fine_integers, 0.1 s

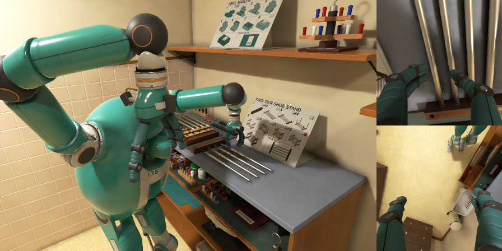R 400 -308 1252, 0 0 -100, -1 100 0, 126, tips 0 -75 146, 12 74 147, -12 74 147. L 282 508 899, 3 -1 -100, -65 -76 -1, 40, tips 0 29 146, 12 -28 147, -12 -28 147. Base. Camera 679 -652 1485, -48 80 -36, 87 50 -4
40041,-30815,125227,-158,31379,-51,12610,0,-7489,14558,1151,7364,14674,-1152,7364,14674,28236,50804,89888,29447,-10928,490,3979,0,2897,14585,1152,-2793,14663,-1151,-2792,14654,0,0,0

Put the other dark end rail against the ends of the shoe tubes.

40013,-30832,125262,-158,31375,-51,12610,0,-7487,14559,1151,7361,14675,-1152,7361,14675,25162,51211,90299,28490,-13273,367,4028,0,2922,14581,1152,-2826,14657,-1152,-2825,14648,-2,15,-1
